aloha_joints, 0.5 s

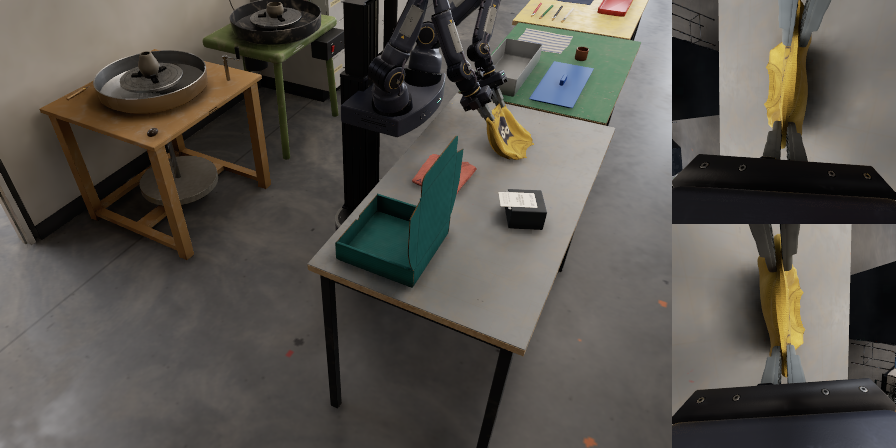R joints -66 46 -58 132 -57 -21 -14, 439 -82 133, 55 19 -81, 82 3 57, 7. L joints 2 40 35 128 -110 43 26, 441 35 133, 56 -16 -81, -82 -2 -57, 7. Torso joints 533. Base. Camera 956 -1960 1221, -42 64 -65, 85 52 -4
[0.031, 0.696, 0.613, 2.231, -1.925, 0.752, 0.460, 0.06, -1.146, 0.800, -1.015, 2.299, -0.988, -0.365, -0.239, 0.06, 0.533, 0.000, 0.000, 0.000]

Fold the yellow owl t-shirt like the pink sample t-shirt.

[0.022, 0.823, 0.597, 2.344, -2.152, 0.887, 0.707, 0.06, -1.197, 1.018, -1.042, 2.423, -0.726, -0.606, -0.365, 0.05, 0.533, 0.000, 0.000, 0.000]
